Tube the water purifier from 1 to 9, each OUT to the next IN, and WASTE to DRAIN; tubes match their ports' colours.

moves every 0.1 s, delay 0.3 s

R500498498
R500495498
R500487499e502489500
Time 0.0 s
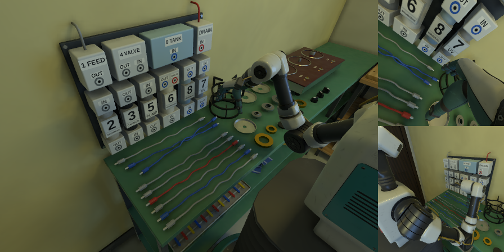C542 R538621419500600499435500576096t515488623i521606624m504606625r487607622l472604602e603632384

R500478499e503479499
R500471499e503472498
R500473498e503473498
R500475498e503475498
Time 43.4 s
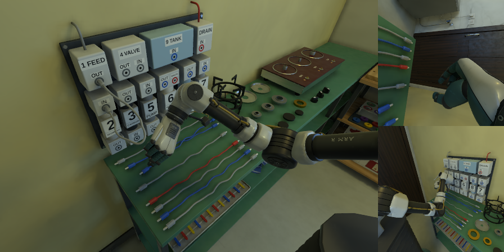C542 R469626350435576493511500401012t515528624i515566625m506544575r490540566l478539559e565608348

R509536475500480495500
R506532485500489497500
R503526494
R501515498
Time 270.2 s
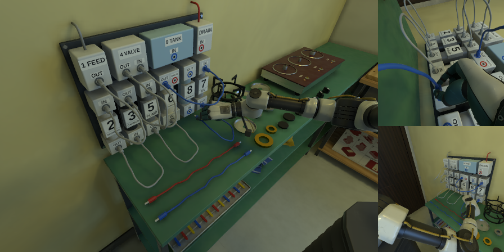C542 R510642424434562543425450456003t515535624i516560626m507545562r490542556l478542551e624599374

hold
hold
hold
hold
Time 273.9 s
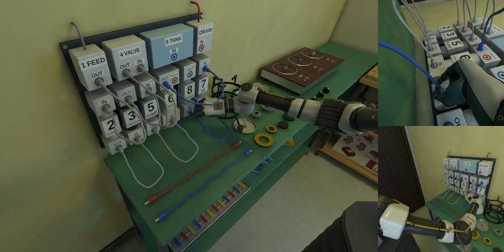C542 R505643428430559540430450449008t517531624i517563626m507545564r490543557l478541551e614600374

Rm500500502r500500502l500500503
R500498498t499500500m500500502
R500499498500500501500t499504500i500495500m500501503r500499504l501499503
R499500497
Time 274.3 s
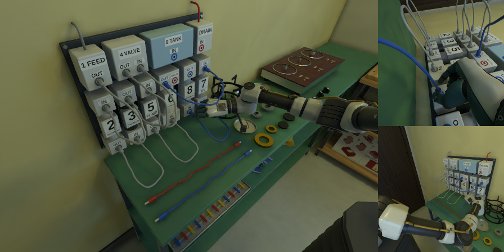C542 R507642427427557537433451444012t516528624i515566625m506543571r490541562l478540557e615599374

Rt500504500i500495500
R499499498t500504500i500495500m500500501
Ri500495500
R500498499t500504500i501495500
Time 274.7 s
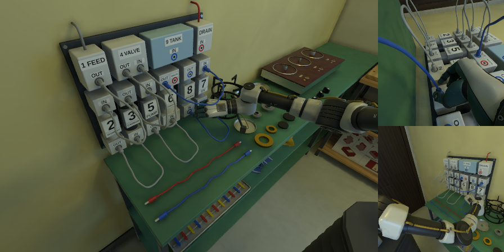C542 R507643426426556537434450444008t515530624i515563625m506544574r490540565l479539559e614599374

R499497501t500504500i501495500
R498497503t500504500i501495500
R497496505t500504500i501495499
R497496508t499505500i500494499
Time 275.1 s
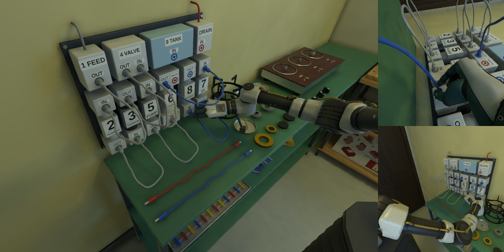C542 R506643426426556537434450444000t515535624i516556626m507544574r490540566l479539560e613599374

R495495511t500507498i501492497
R494495513t501524490i504475489m500500497r500501498l500500498
R493496514t502528488i505471486r500500497
R492498514t501522491i504477490m500500497l501500497
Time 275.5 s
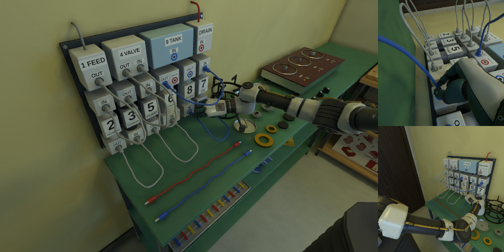C542 R506643427426556537434450444000t516537625i517554626m507544574r490540566l479539560e611599374

R493497513t500516494i502483493m500500497r500500497
Rt499511496i501489496m500500497l500501498
Rt499509497i501491497m500500499
Rr500501500
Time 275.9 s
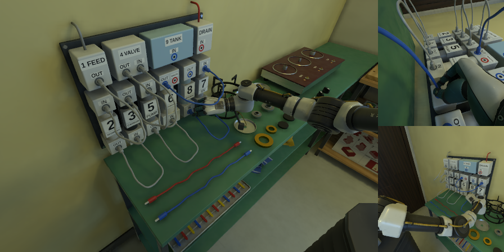C542 R505642429425557535435449444000t517537625i517553626m507544571r490540563l479539557e605598374

Rm500500501l500500501
Rm500500501r500500501
R496497509t498505498i500495498m500500502r499500502
R498498505t497497500i498505500m500500503l500500502
R499498500t497492500i498511499m500500504r500499503
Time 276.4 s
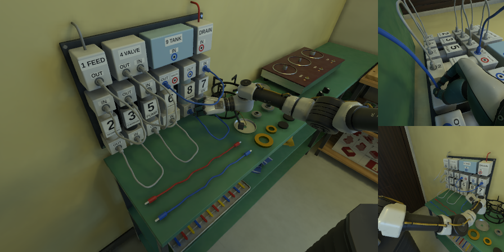C542 R505642429425557535435449444000t518537624i517553626m507544570r491541562l479540556e604597374

R501498496t497491500i498511499r500500502
R503497492t498493500i499509499r500500502
R505494492t499497500i499505500r500500501l500499501
R510488494i500501500
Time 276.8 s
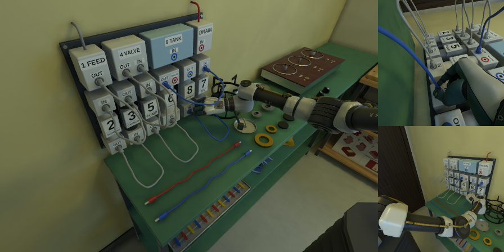C542 R505643430426556537434450444008t515530624i515562625m507544574r490540565l478540558e609599374

R514483495i500499500
R516481496
R516480497t501501500l501500500
R520482501499500497500
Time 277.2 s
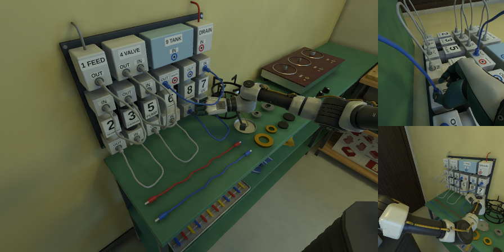C542 R508639428426556537434450444013t514527624i515566625m507544574r490540566l478539559e617597376

R525484504498501494500
R529490508495502488500
R530496511493502482500
R527500512493503480500
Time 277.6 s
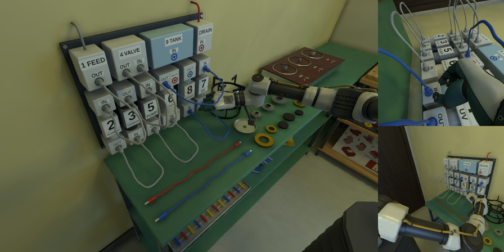C542 R515633428428558537432451445012t515528624i515566625m507544574r490540566l479539559e625592379

R524502510493505480500
R522502507494506480500
R521502505494507479500
R519503501495509479500
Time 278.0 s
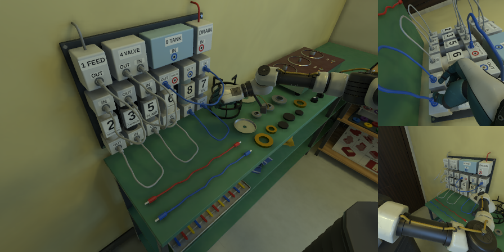C542 R528634433448579534419467452012t515528624i515566625m507544574r490540566l479539559e632578384

R518504497496511479500
R517504491497512480500
R516504486498513480500
R515506482500515480500
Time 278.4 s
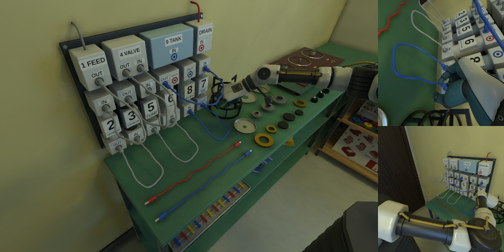C542 R537636435477592532407490464012t515528624i515566625m507544574r490540566l479539559e634575385

R513506479503518482500
R512506478506521485500
R510505477509523489500
R509503477511524493500
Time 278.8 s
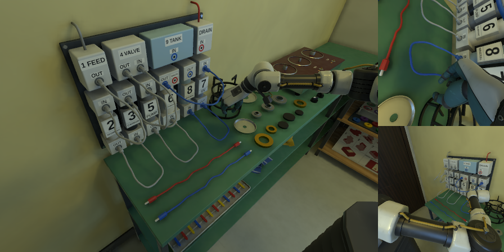C542 R544639428509594533403516484012t515528624i515566625m507544574r490540566l479539559e634578384

R507501476512525497500
R506500475512527500500
R506501473512528502500
R506501470512529504500
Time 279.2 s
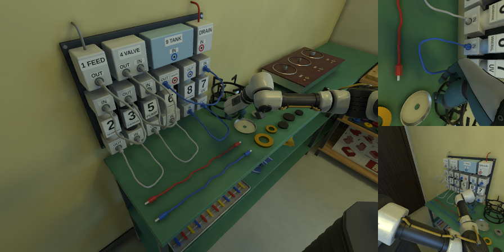C542 R549641420531587539405526519012t515528624i515566625m507544574r490540566l479539559e634594376

R507502466512530505500
R508503461511530506500
R508506456510530506500
R507512457508526504500
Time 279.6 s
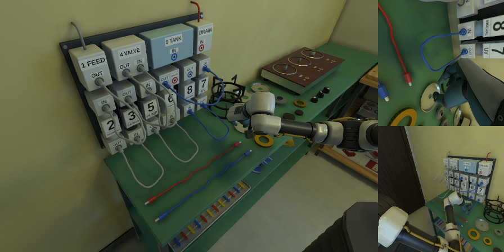C542 R553642408542583537420514558012t515528624i515566625m507544574r490540566l479539559e627616358

R506519463506521503500
R504525477503512501500
R503525491
R502517499
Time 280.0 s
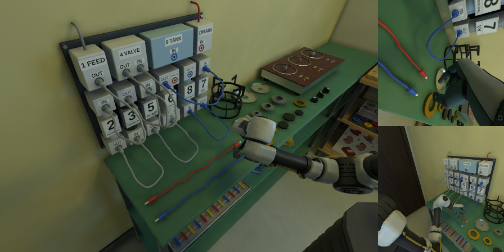C542 R556647391547583529446501584012t515528624i515566625m507544574r490540566l479539559e618629333

R501507500500500500500
hold
hold
R499498499
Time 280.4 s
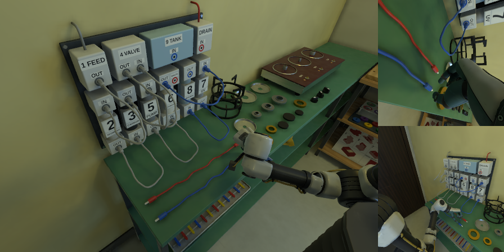C542 R557654389548583528450500586012t515528624i515566625m507544574r490540566l479539559e619631328

hold
hold
R499499501
hold
R499498500
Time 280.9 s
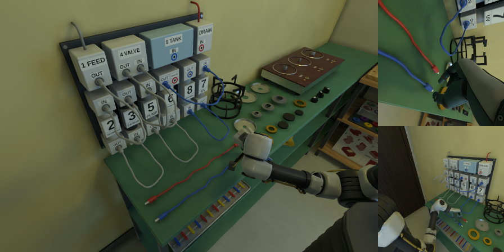C542 R557654389548583528450500586012t515528624i515566625m507544574r490540566l479539559e619631328

hold
hold
hold
R500502499503500495500
R499506498506500490500
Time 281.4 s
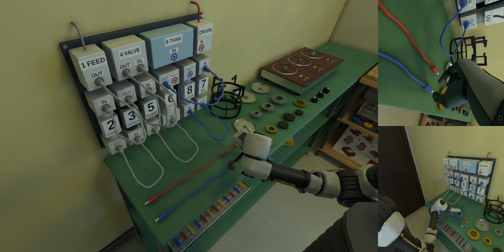C542 R557654390548583528450500586012t515528624i515566625m507544574r490540566l479539559e619631329

R498509498508500486500
R498510498508500485500
R499512498507500486500
R500514499506499489500
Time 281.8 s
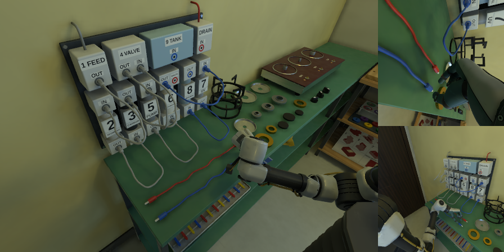C542 R557656390557575534450500586012t515528624i515566625m507544574r490540566l479539559e615631325

R501514500504499494500
R502512500
R501506499
hold
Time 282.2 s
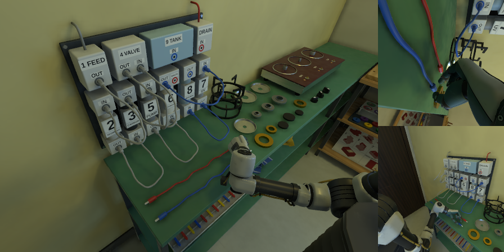C542 R557661390568562540449500586012t515528624i515566625m507544574r490540566l479539559e611632321

R500499499
hold
hold
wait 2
R501498499
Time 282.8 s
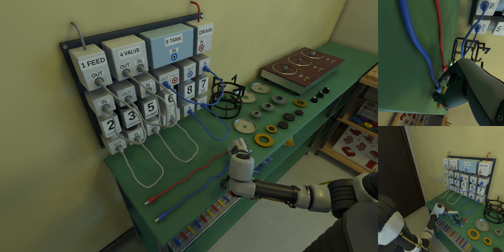C542 R557664390568562540449500586012t515528624i515566625m507544574r490540566l479539559e611632321

hold
hold
R500499499
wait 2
Rt500505500i500496500
hold
Ri501496500
Rt500504500i501496500
Rt500504500i501495500
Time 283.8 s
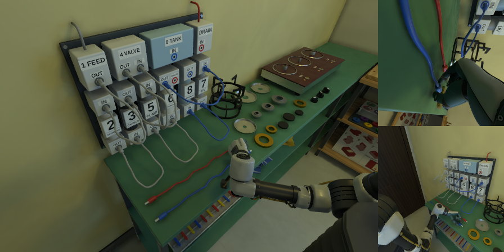C542 R557664390568562540449500586007t515531624i515563625m507544574r490540566l479539559e611632321

Rt500501499i500498499
Rt501506498i501493498m500500498r500500499l500500499
Rt501512496i501489496m500500497r500500497l500500497
Rt501514496i502487496m500500497
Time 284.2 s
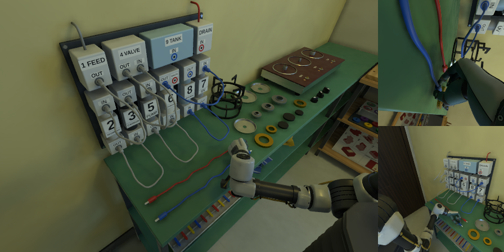C542 R557664390568562540449500586004t515533625i516561626m507544574r490540566l479539559e611632321

Rt501514496m500500497r500500497l501501497
Ri502487496m500500497r500500497l501501498
Rm500500497l501501498
Rm500500497r500500497l500500498
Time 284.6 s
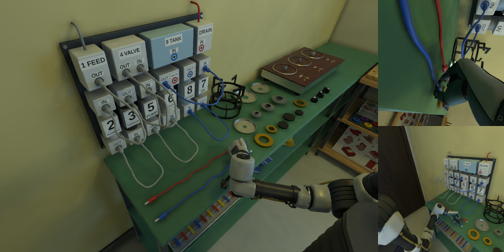C542 R557664390568562540449500586003t515534624i516560625m507544572r490540563l479539557e611632321

R500496499
R500487499i502487495m500500497r500501497l500500498
R501475499
R502464501500499499500m500500497r500501498l500501498
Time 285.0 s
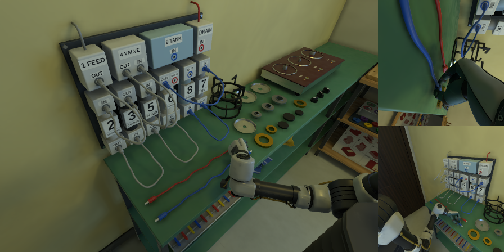C542 R557663390568562540449500586003t515534624i516560625m507544568r490540560l479540554e611632321

R506456503501497497500
R513450507503493492500m500501498r499501499
R521446511504490489500
R524442514505488487500
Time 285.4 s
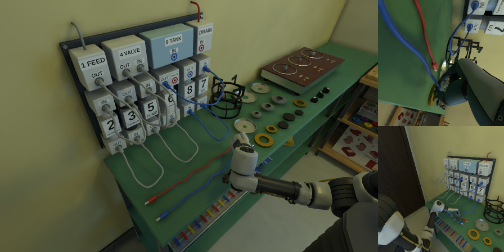C542 R558653390568561541448500586003t515534624i516560625m507544565r490541557l479541552e611632322

R523439514506488487500m500500499r500501499l500501499
R518437513506489489500
R513435512506490492500
R505433511505490494500
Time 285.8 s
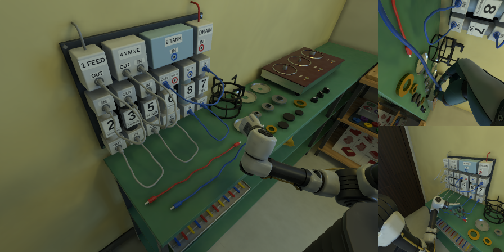C542 R566631396569548554437504577003t515534624i516560625m507545563r490542557l478541551e618630329

R499433510505489494500
R492433510505488493500
R488434510505486492500
R485435508505485491500
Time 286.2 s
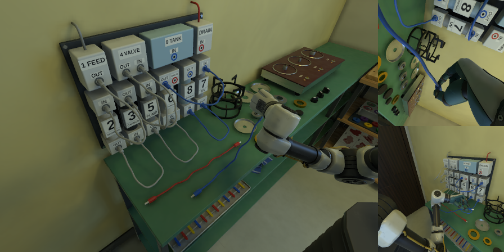C542 R570601402563535569425505566003t515534624i516560625m507545563r490542556l478542550e622622349

R484435507506484491500
R483435505507484492500
R481438505505484493500
R470453508498482494500
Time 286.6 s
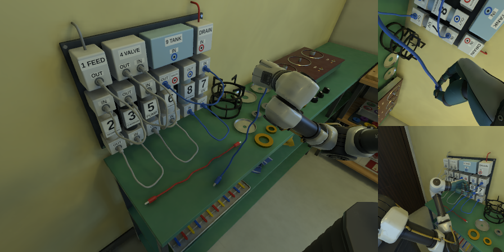C542 R565578407553524581415510552003t515534624i516560625m507545563r490542556l478542550e617615359

R458473511489479493500
R449496512483476491500
R446512510480474489500
R445521504479473490500
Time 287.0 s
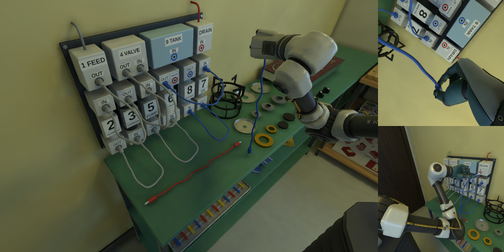C542 R555557411534519592406518530003t515534624i516560625m507545563r490542556l478542550e605604369

R443523498478473493500
R441523491479473498500
R440520486480475502500
R442515486483478505500
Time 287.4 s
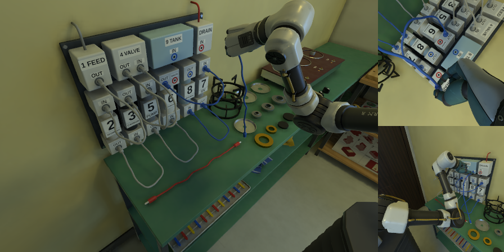C542 R529564414501544590408535484003t516534624i516560625m507545563r490542556l478542550e592595371

R446511491486482507500
R455507500490488506500
R464504509494493504500
R475502514
